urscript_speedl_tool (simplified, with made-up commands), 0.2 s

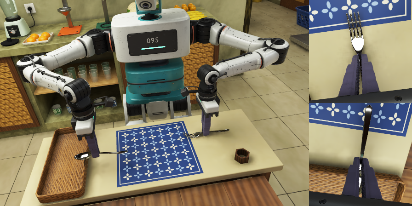R -259 622 640, 0 100 0, 13 0 -99, 6. L 155 679 784, 0 100 0, -15 0 99, 6. Base. Camera 694, -4 55 83, 100 8 0

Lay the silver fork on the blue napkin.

right: speedl(in_tool([0.000, 0.000, 0.000, 0.00, 0.00, 0.00]), a=5)
right: rq_move(255)
left: speedl(in_tool([0.005, -0.002, -0.034, 0.00, 0.00, 0.00]), a=5)
left: rq_move(255)
set_base([0.000, 0.000, 0.00])
